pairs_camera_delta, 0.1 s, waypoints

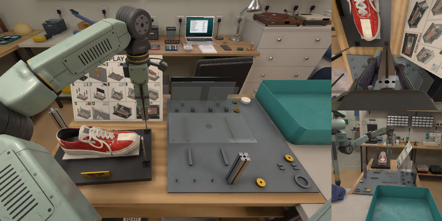R -80 -37 556, 0 75 66, -7 -66 75, 23. Base. Head -29 41. Camera 536, 0 -75 -66

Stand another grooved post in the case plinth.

position x=-1 y=+59 z=+52 rotation rx=+0.0 ry=+0.1 rz=-0.1 grip=-12 | base forward=+0 left=+0 turn_left=+0.0 | head pan=+0.6 tilt=-0.1
